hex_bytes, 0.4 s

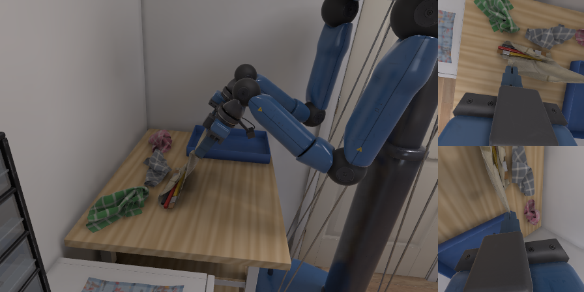R -14 399 980, -52 85 5, -85 -52 8, 1. L -29 398 765, -52 85 4, 9 1 100, 2. Base. Camera 583, 3 44 90, 100 -6 0

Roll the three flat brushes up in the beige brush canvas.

7FE81B7D37E97FE7FEFFF8237FF7E07F780F7FCFFF800800800
